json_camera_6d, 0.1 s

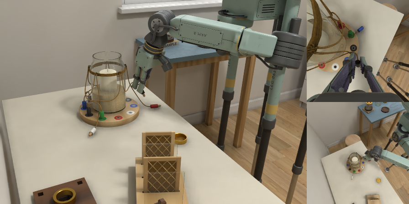R -46 -59 1109, -30 74 60, 61 -34 72, 12. Base. Camera 522, 2 -90 -44
{"arm": {"position": [-0.046, -0.059, 1.109], "rotation": [-0.736, -0.578, 0.353, 0.608, -0.336, 0.719], "gripper": 0.012}, "base": [0.000, 0.000, 0.000]}

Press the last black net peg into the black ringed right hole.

{"arm": {"position": [-0.056, -0.064, 1.116], "rotation": [-0.609, -0.777, 0.163, 0.617, -0.334, 0.713], "gripper": 0.007}, "base": [0.000, 0.000, 0.000]}
